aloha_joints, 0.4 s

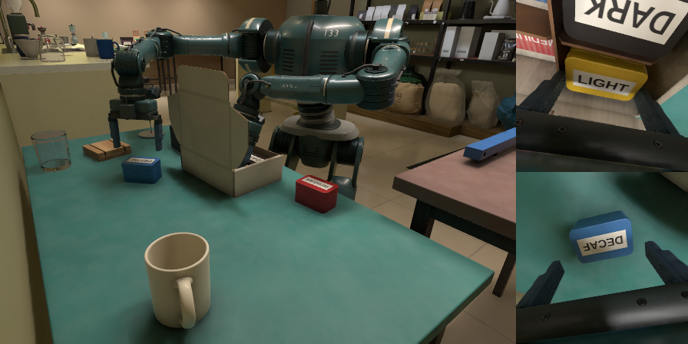R joints 92 57 -98 87 90 -79 12, 519 -347 104, 7 2 -100, -29 96 0, 110. L joints 79 3 -94 95 55 -79 73, 440 -107 69, 38 -16 -91, 38 93 -1, 93. Torso joints 368. Base. Camera 1144 300 397, -83 -38 -40, -42 91 2
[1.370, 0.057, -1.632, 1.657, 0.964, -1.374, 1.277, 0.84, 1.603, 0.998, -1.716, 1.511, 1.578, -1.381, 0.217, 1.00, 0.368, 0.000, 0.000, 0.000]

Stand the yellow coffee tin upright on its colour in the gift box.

[1.371, 0.054, -1.635, 1.655, 0.960, -1.378, 1.278, 0.98, 1.593, 0.998, -1.718, 1.512, 1.573, -1.371, 0.219, 1.00, 0.368, 0.000, 0.000, 0.000]
